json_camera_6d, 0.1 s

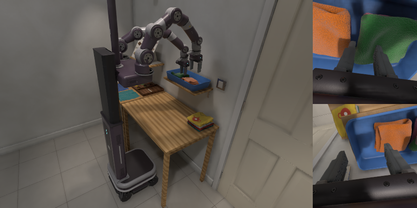R 312 -279 1391, 7 83 55, -55 -43 72, 76. L 249 -287 1603, 5 82 57, -54 -46 71, 38. Base. Camera 951, 2 -86 -50
{"right": {"position": [0.312, -0.279, 1.391], "rotation": [-0.834, 0.354, -0.423, -0.547, -0.430, 0.718], "gripper": 0.076}, "left": {"position": [0.249, -0.287, 1.603], "rotation": [-0.840, 0.339, -0.423, -0.540, -0.457, 0.707], "gripper": 0.038}, "base": [0.000, 0.000, 0.000]}

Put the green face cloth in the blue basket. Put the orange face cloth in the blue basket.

{"right": {"position": [0.312, -0.279, 1.391], "rotation": [-0.834, 0.354, -0.423, -0.547, -0.430, 0.718], "gripper": 0.076}, "left": {"position": [0.249, -0.306, 1.589], "rotation": [-0.838, 0.343, -0.424, -0.542, -0.436, 0.719], "gripper": 0.038}, "base": [0.000, 0.000, 0.000]}
